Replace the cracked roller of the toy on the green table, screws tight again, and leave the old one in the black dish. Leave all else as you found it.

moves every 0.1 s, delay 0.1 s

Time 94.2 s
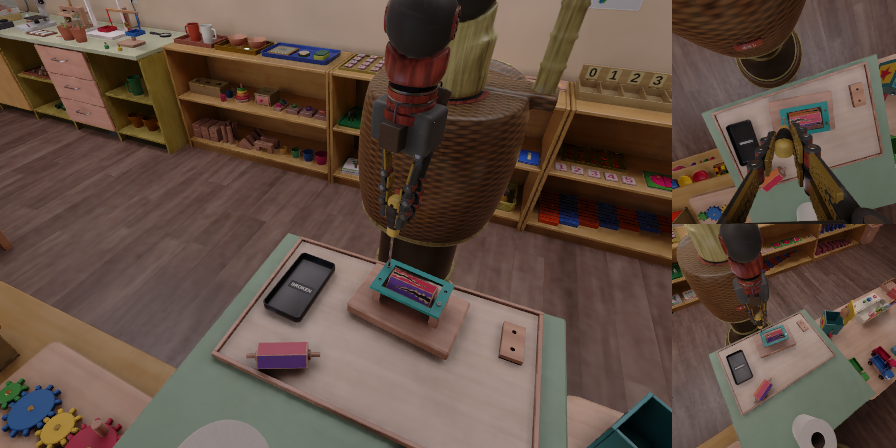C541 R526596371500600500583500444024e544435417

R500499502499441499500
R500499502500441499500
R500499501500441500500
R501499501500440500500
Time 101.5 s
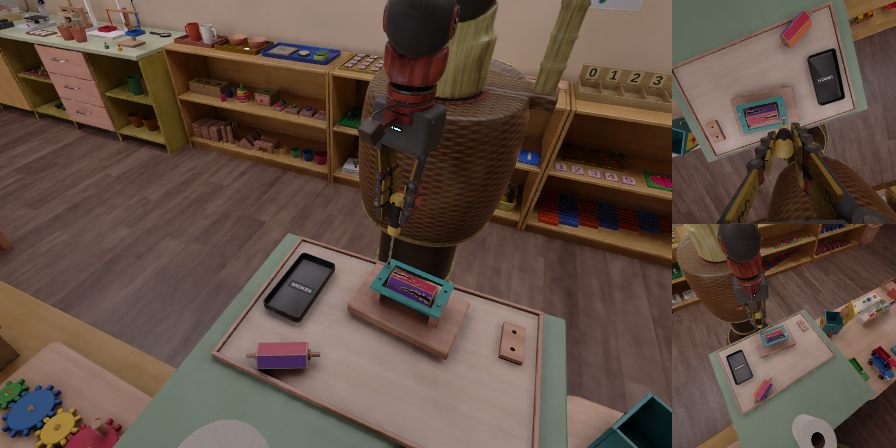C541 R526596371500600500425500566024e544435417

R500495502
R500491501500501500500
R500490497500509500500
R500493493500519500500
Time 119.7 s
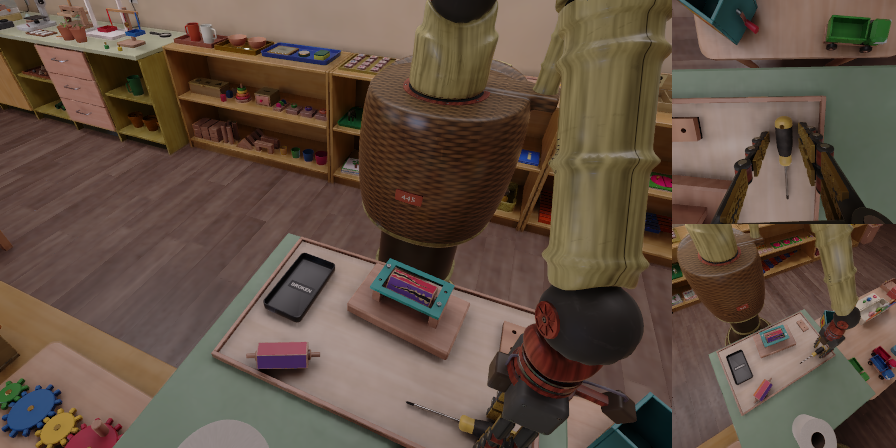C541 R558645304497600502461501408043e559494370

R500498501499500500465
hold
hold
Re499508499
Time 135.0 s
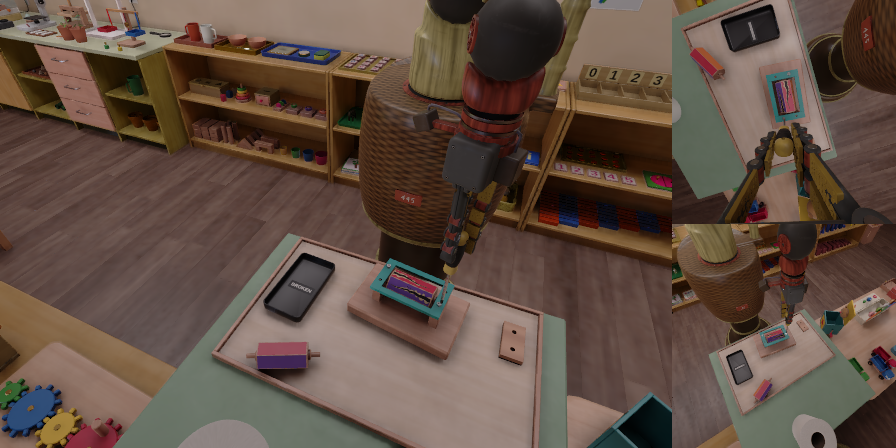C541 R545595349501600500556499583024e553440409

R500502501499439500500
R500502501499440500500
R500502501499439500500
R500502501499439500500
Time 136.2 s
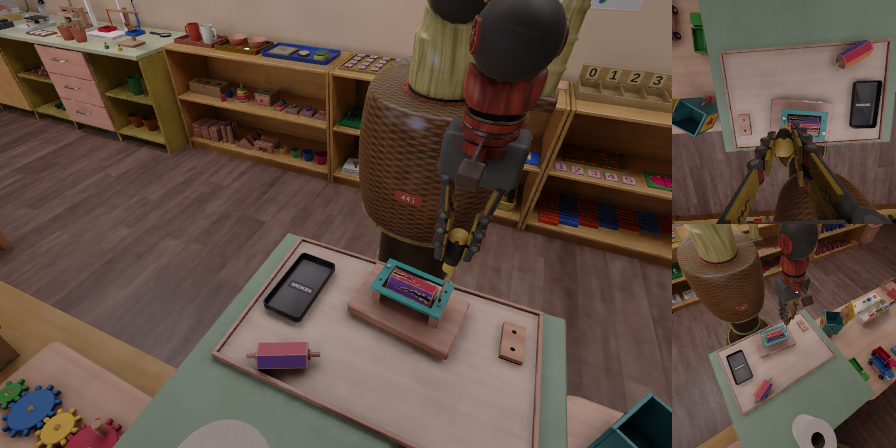C541 R545595349500600500410500543024e553440408

R500496500499524500500
R499496502500547500500
R499497502500559500500
R499499502500562500500
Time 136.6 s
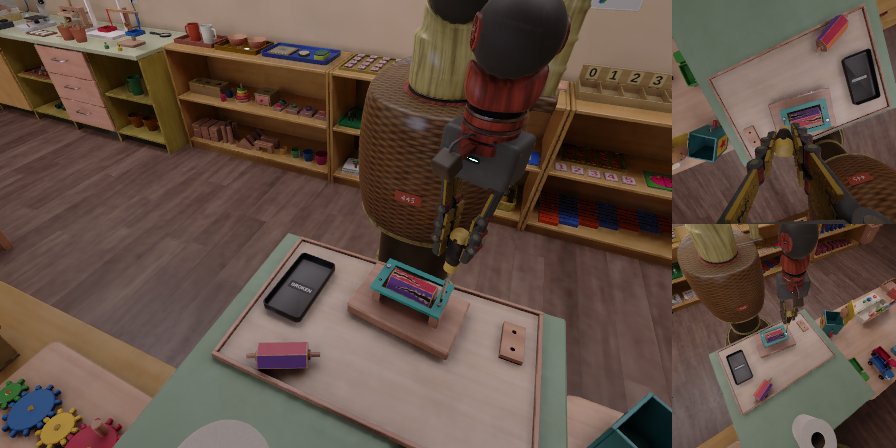C541 R545594348500600500438500578024e553440409

R499499502500562500500
R499499502500562500500
R500498502500562500500
R500498503500562500500
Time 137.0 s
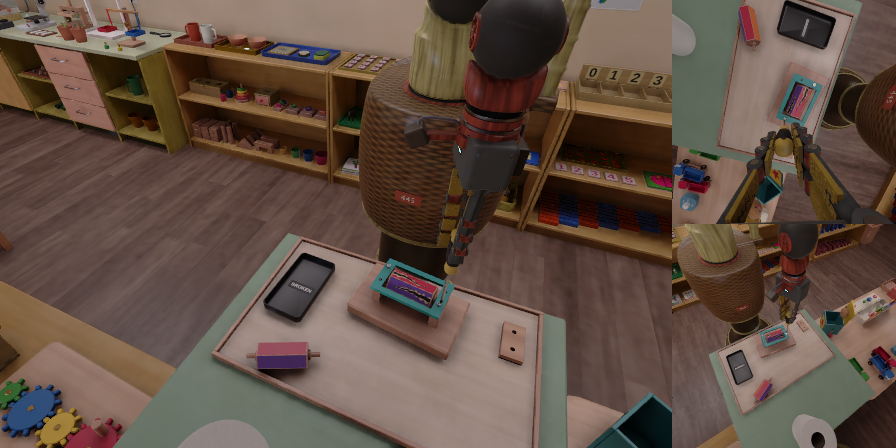C541 R545594348500600500522500597024e553440409

R500498503500561500500
R500499502500561500500
R500499501500562500500
R501498501500562500500
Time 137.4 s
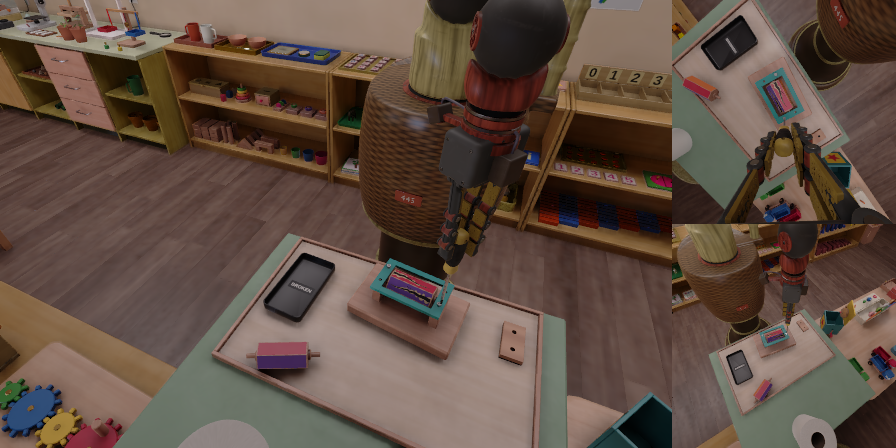C541 R545594349500600500590500544024e553440409

R501498502500562500500
R501498502500562500500
R500499501500562500500
R500499501499562500500
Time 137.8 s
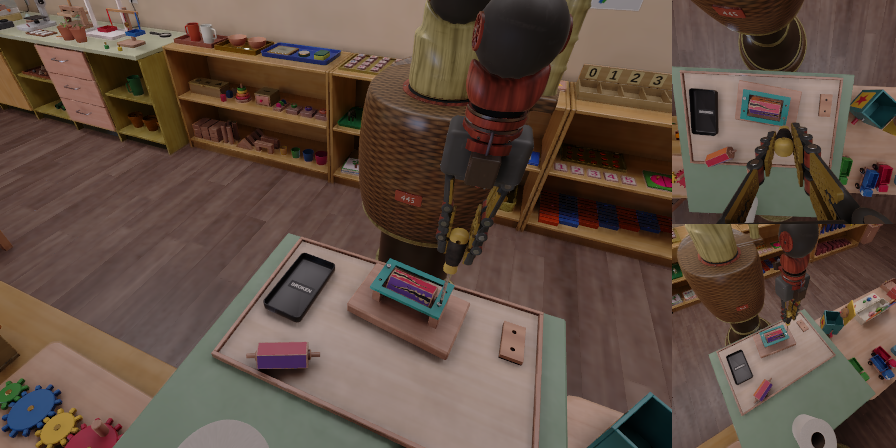C541 R545594349500600501590500457024e553440409

R500499501499562500500
R501498501500562500500
R500498500500562500500
R500498500500562500500
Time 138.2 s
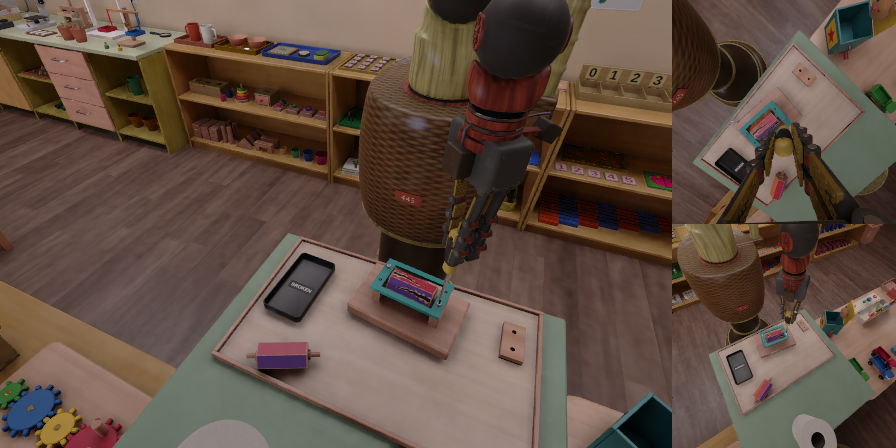C541 R546594349500600500522500403024e553440409

R499499501499562500500
R499499501499558500500
R500499501500537500500
R500498501500514500500
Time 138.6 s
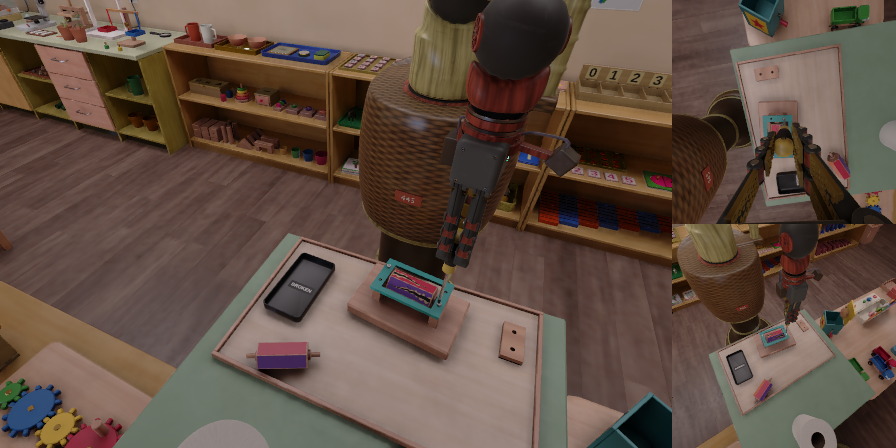C541 R545594348500600500442500418024e553440409

hold
hold
R500500502
R500502502500499500500
R500503502500497500500
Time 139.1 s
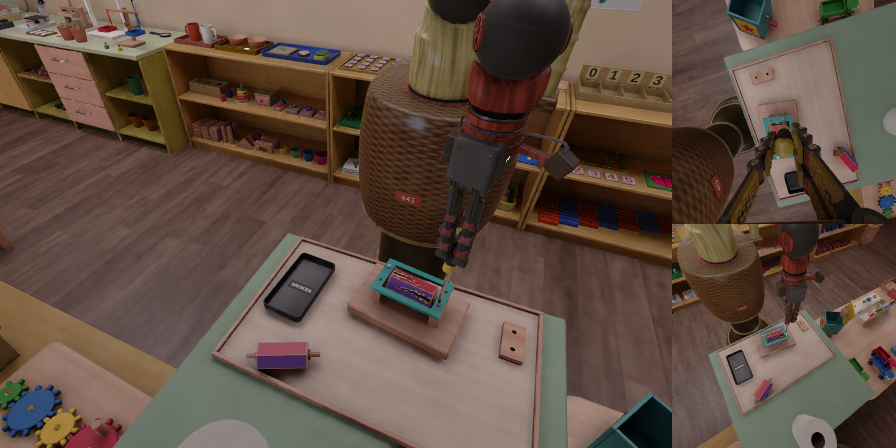C541 R546595348500600500438500421024e553440409

R500502501500493500500
R500502502500484500500
R500502502499476500500
R500501502499472500500
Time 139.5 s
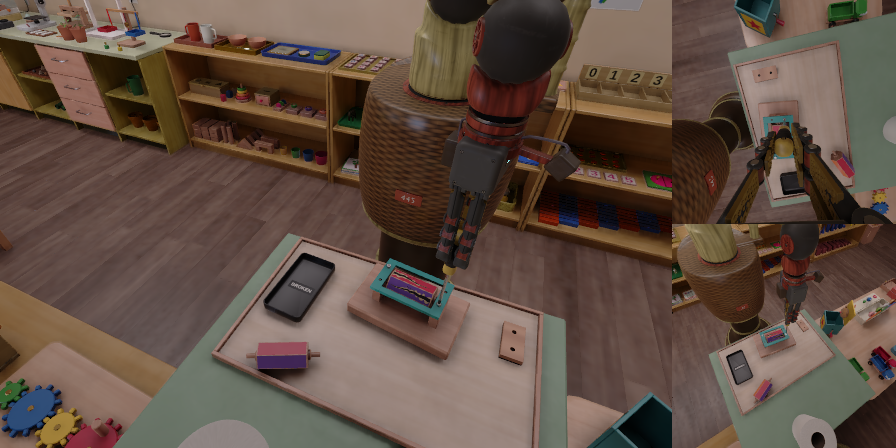C541 R546595349500600501448501415024e553440408

R500501502500471500500
R499501502500471500500
R499501502499471500500
R499501503499471500500
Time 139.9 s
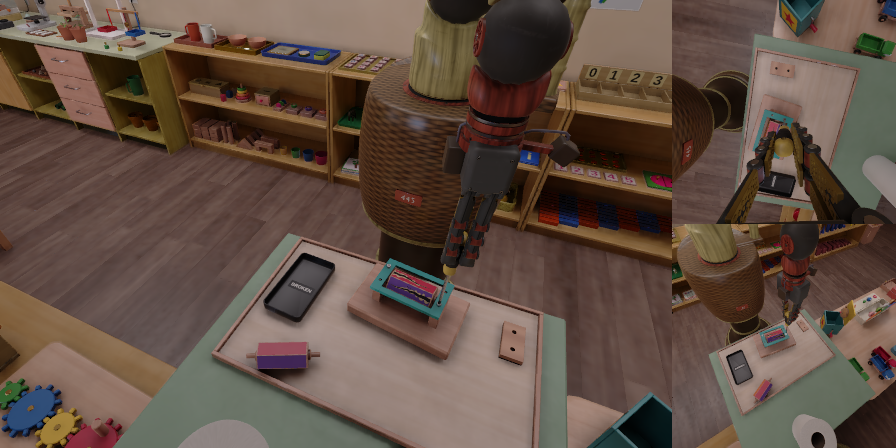C541 R546595349500600501486501401024e553440408

R500501502499471500500
R500501502500471500500
R499501501500470500500
R499501502499470500500
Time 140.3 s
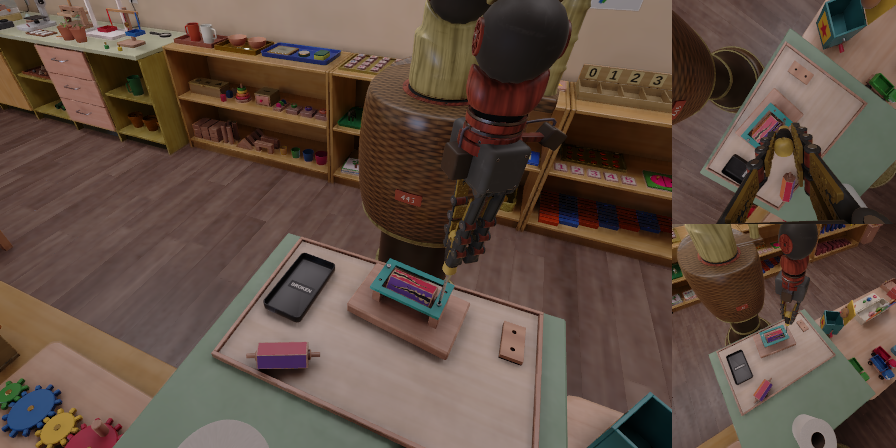C541 R546595349500600501527501404024e553440408

R499501502499471500500
R499501501499471500500
R499501501500471500500
R499501501499471499500
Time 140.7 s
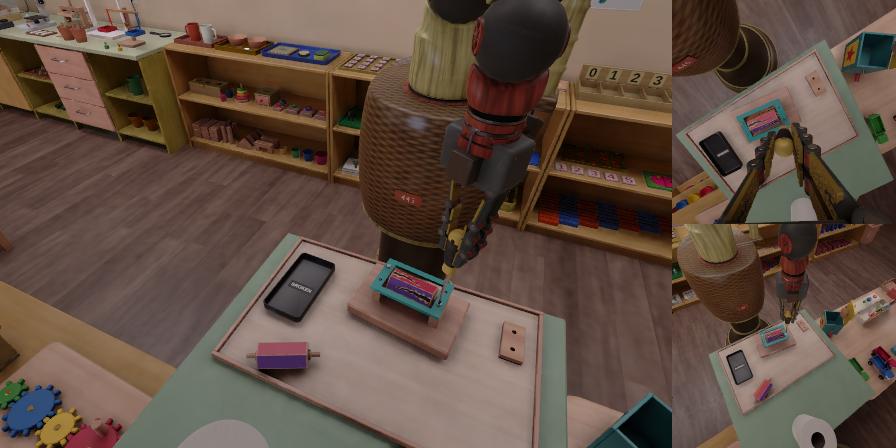C541 R546595350500600501564501424024e553440408

R500501501499469499500
R500501501499460500500
R500501501499451500500
R499501501499446499500
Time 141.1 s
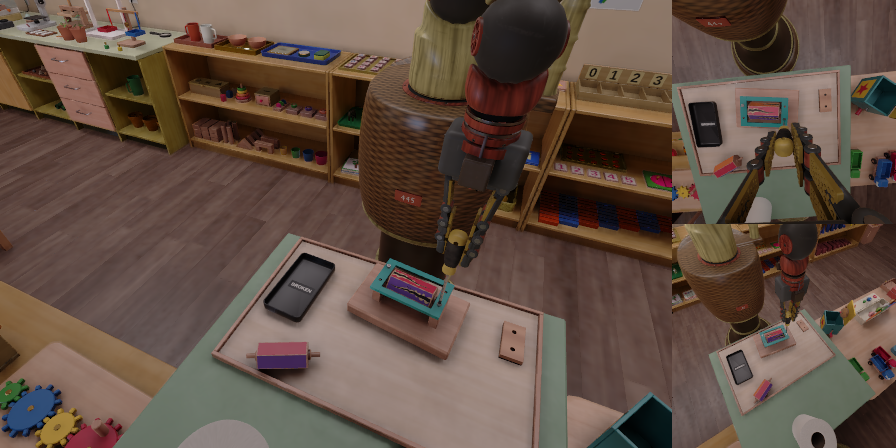C541 R545595350499600501592501462024e553440408

R499501501499444498500
R499501501499444499500
R500501501499444499500
R500501500500444499500
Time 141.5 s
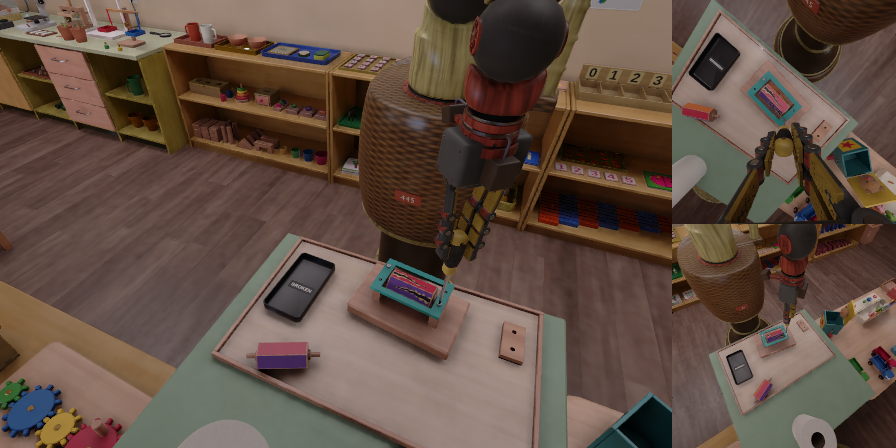C541 R545595350499600500592500539024e553440408

R500501500500444499500
R500501501500445499500
R500501501500445499500
R500501501500444499500
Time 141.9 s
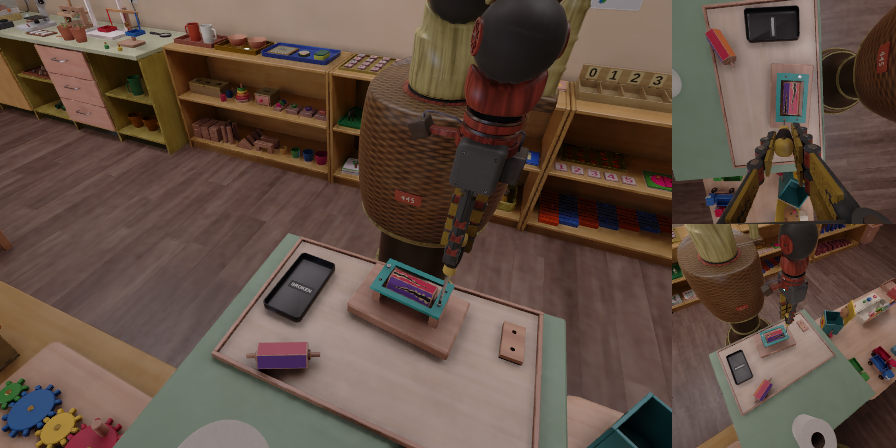C541 R545595349499600500537500593024e553440408

R501501501500444499500
R501501501500444499500
R501501502500444499500
R501501502500444499500
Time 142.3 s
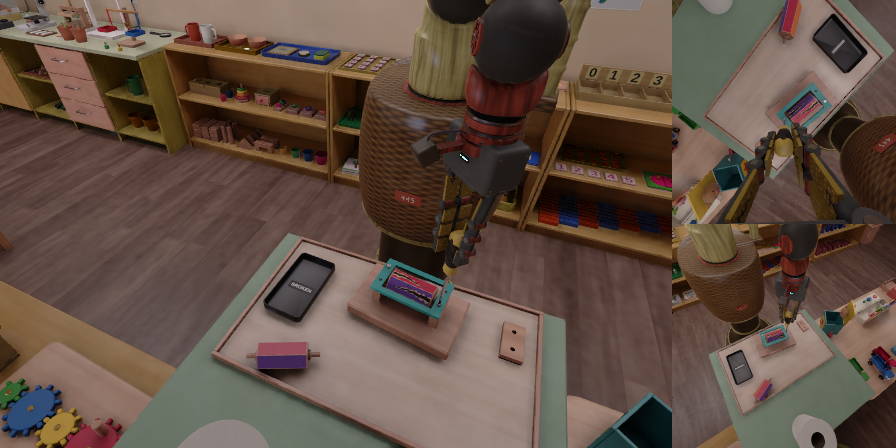C541 R545595349499600500459500591024e553440408

R501501502500448499500
R500501502501467499500
R500501502501487499500
hold
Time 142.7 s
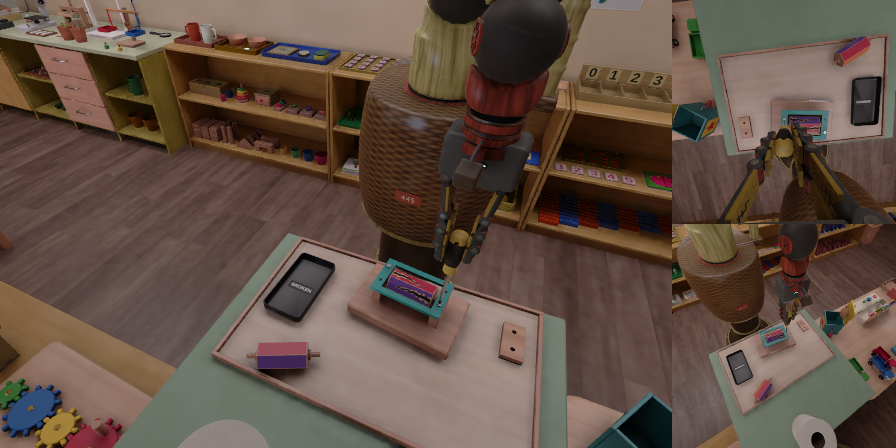C541 R545595348500600500411500545024e553440407

hold
R500497503
R500493503500501500500
R499492504500506499500
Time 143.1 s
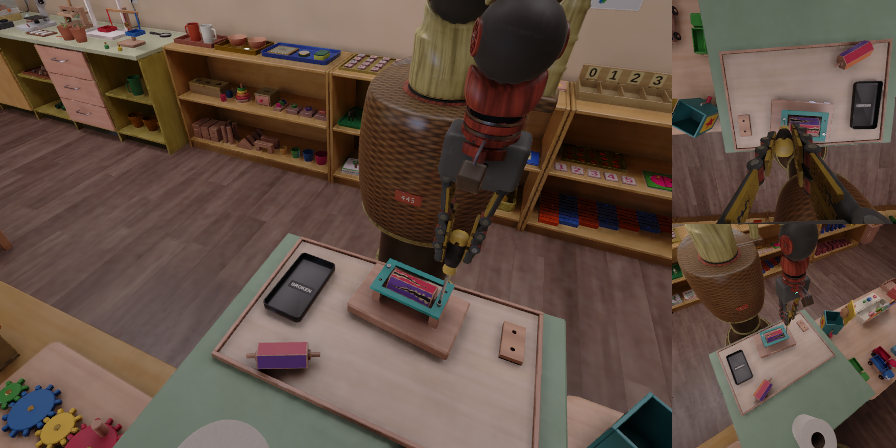C541 R545595348500600500410500543024e553440408

R498494504500513499500
R496496505500525500500
R495495506500536500500
R494495508500547500500
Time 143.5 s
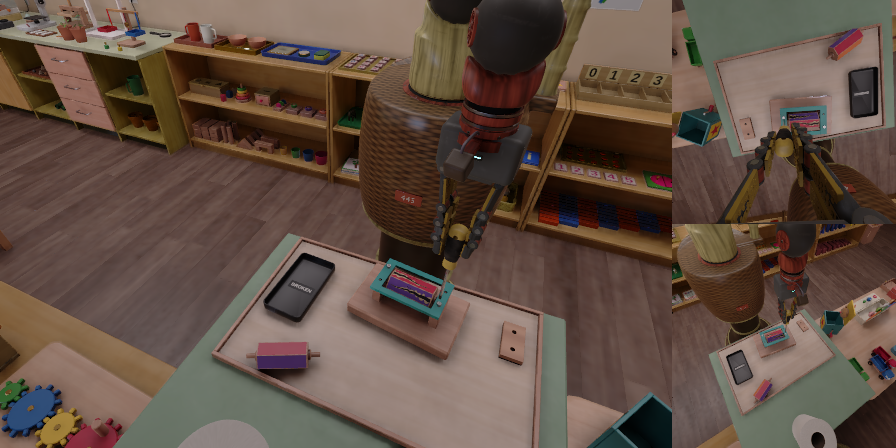C541 R544593350500600500420500560024e553439410

R494494509500554500500
R494495509500556500500
R493495509500557500500
R493496510501558500500
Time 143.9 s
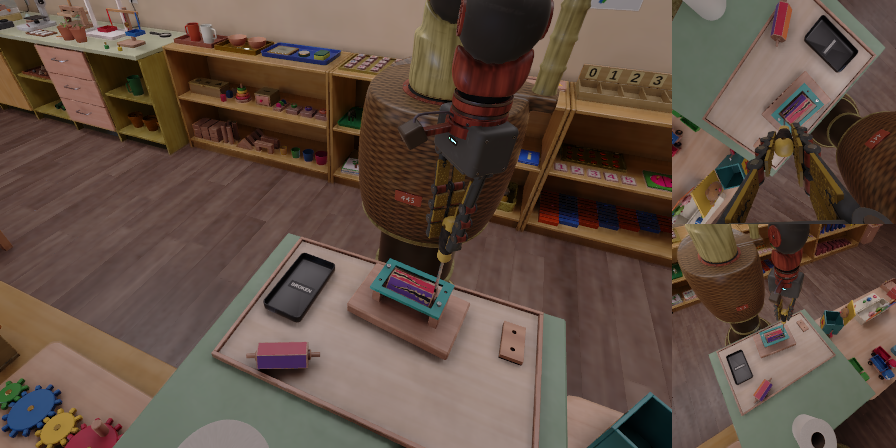C541 R542592353501600499481501598024e552437413

R493497510501558500500
R494498510500557500500e499500505
R494498510500557500500e499500505
R494498510500557500500e498500504
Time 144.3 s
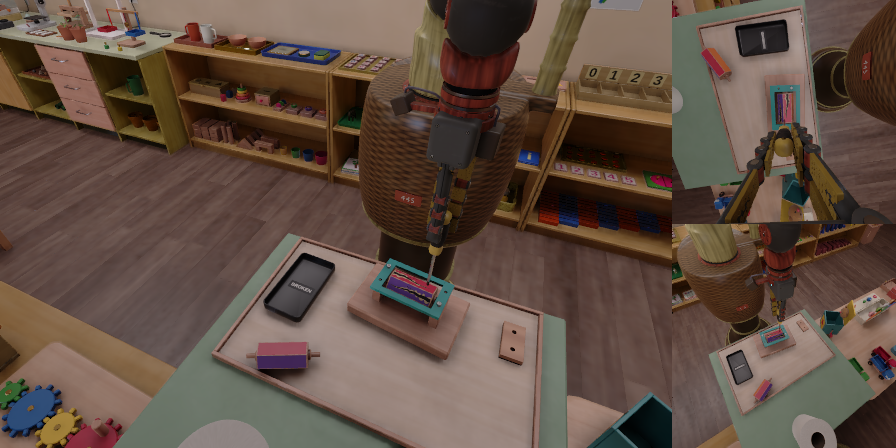C541 R539591356500600500561500580024e551436416

R493498509500558500500e498499502
R494499510501558500500e498500502
R494499510501557500500e498500502
R494499509500557500500e498499502
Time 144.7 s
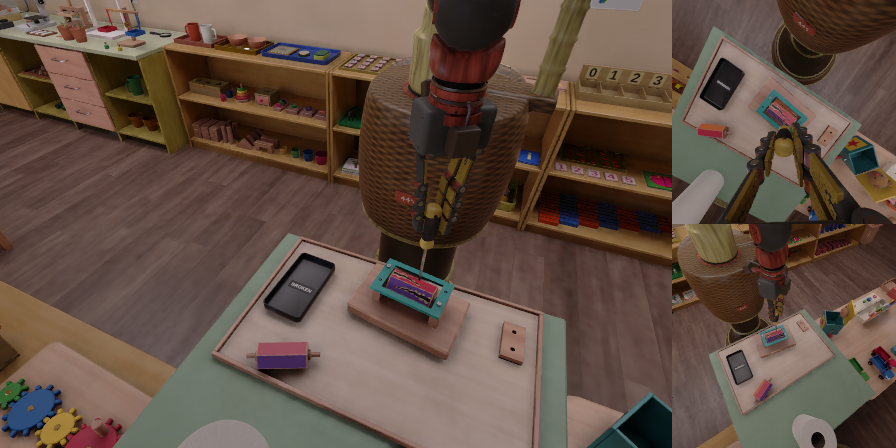C541 R537591360500600500600500508024e551436418

R494498509500558500500e498499502
R494498509500558500500e498499502
R494499509500558500500e498500502
R494499509500557500500e498499502
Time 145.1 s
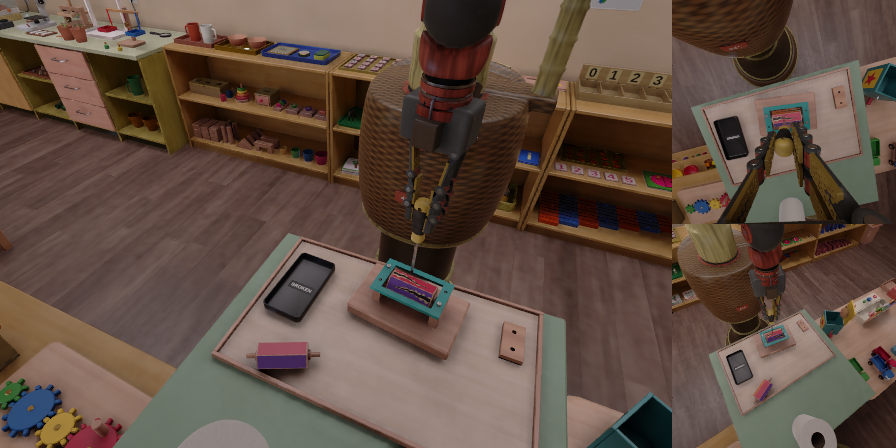C541 R534591363500600500573500432024e550435420

R493499509500557500500e498499502
R493498508500558500500e498499502
R493498508500558500500e498499502
R493499508500557500500e498500502
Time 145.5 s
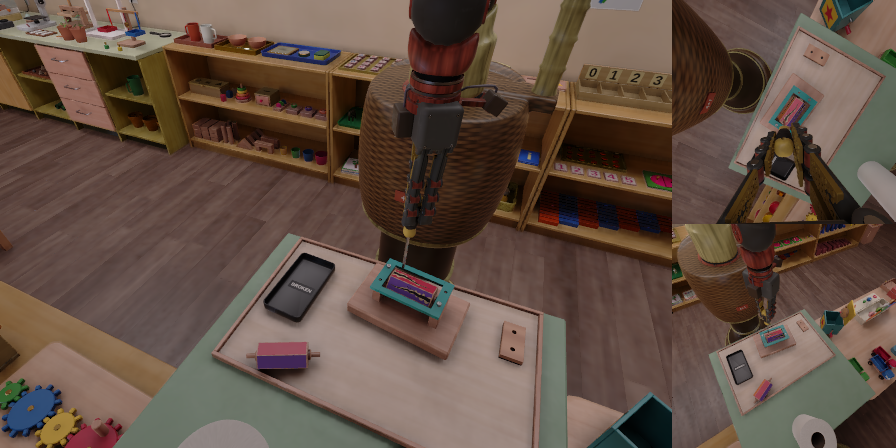C541 R532591366500600500498500400024e549435422

R493500508500557500500
R493501509500558500500
R493501509500557500500
R493501508500551500500
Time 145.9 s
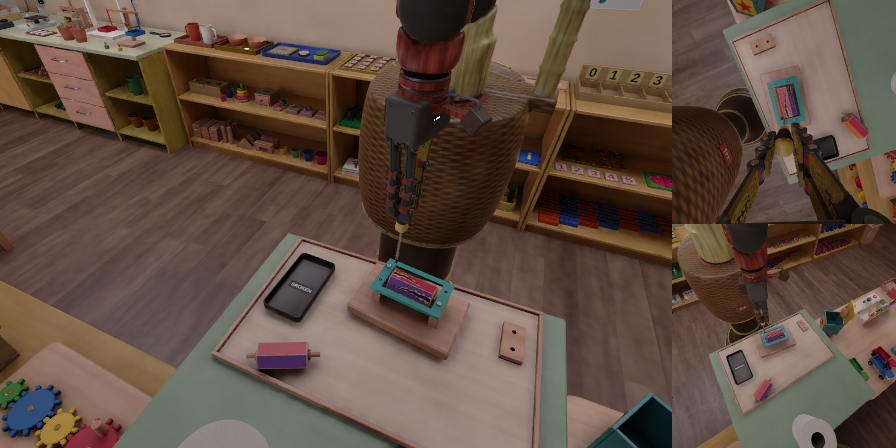C541 R529592369501600500425500434024e548435423

R494501506500544501500
R496500505500531501500
R498500504500519500500
R499499502500510500500
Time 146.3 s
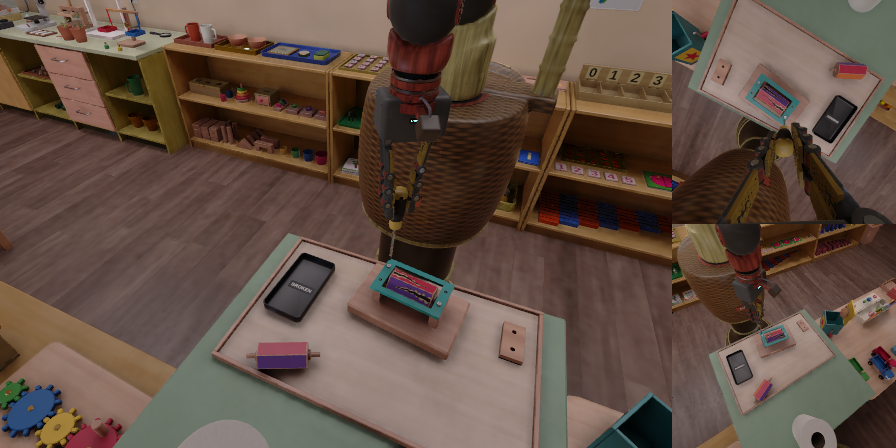C541 R527593371500600500400500491024e547435423

hold
hold
hold
hold
hold
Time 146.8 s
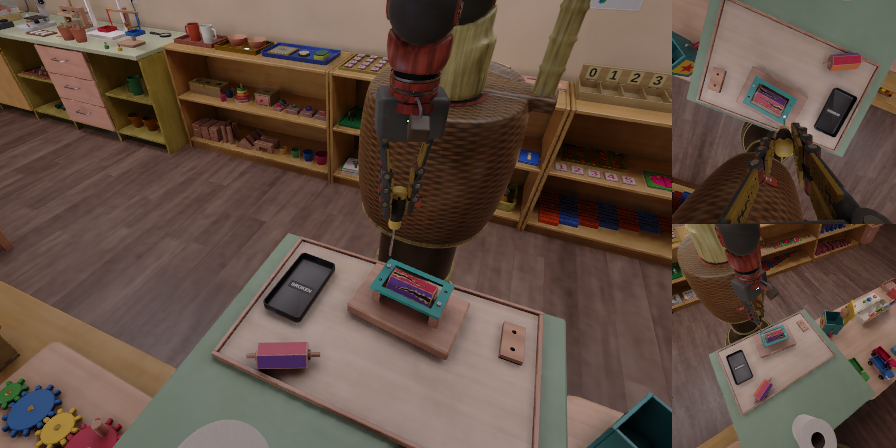C541 R526593372500600500400500500024e547435423

hold
R499500500
R499502498
R499503498
R499503498
R500502500
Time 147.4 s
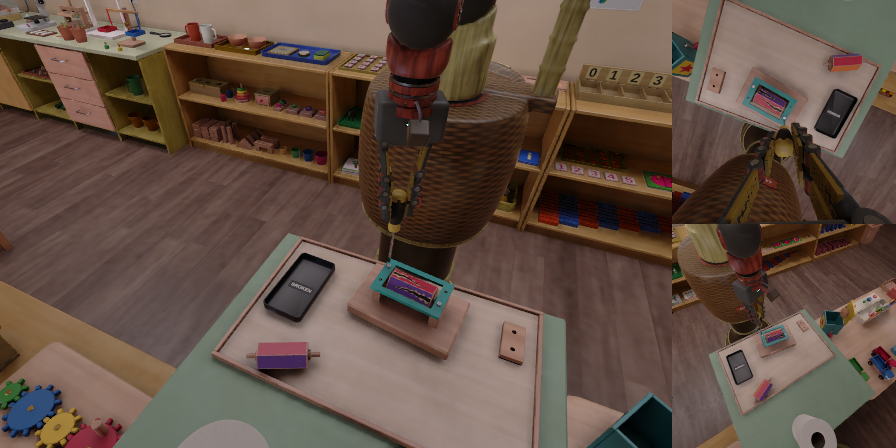C541 R526594371500600500400500500024e547436422

R500502501
R500502502
R500502502
hold
